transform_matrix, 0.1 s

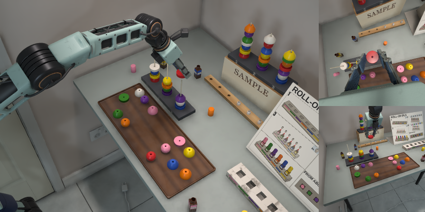R 831 -32 221, 49 -4 -87, -6 -100 1, 43. Camera 197 -749 1091, 39 53 -75, 80 -60 -1
matrix: 0.869 -0.064 0.491 0.831 -0.052 -0.998 -0.038 -0.032 0.493 0.008 -0.870 0.221; gripper: 0.043

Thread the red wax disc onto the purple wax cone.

matrix: 0.868 -0.065 0.492 0.831 -0.052 -0.998 -0.039 -0.033 0.493 0.008 -0.870 0.205; gripper: 0.039
